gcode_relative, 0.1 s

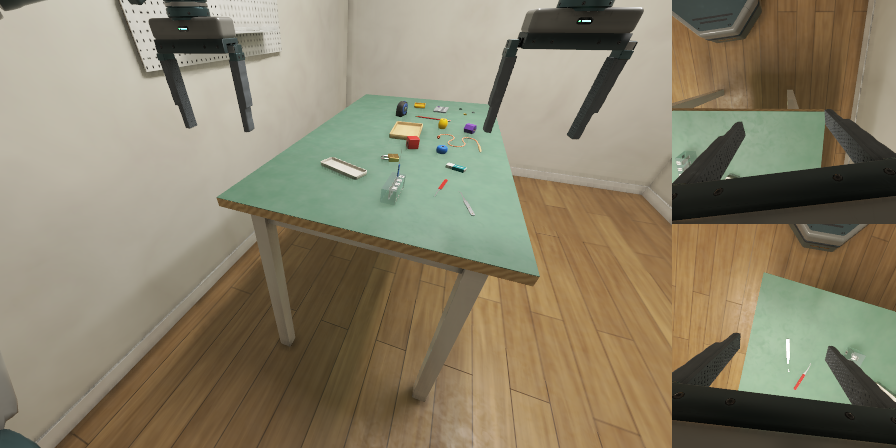R 697 -192 238, 0 0 -100, 0 100 0, 128. L 609 388 228, 0 -2 -100, -2 100 -2, 120. Camera 139 23 388, 77 20 -60, 25 -97 0

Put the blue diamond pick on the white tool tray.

T2 G91 G1 X2.7 Y-9.1 Z-2.1 A-1.9 B0.3 C3.3 S111.7
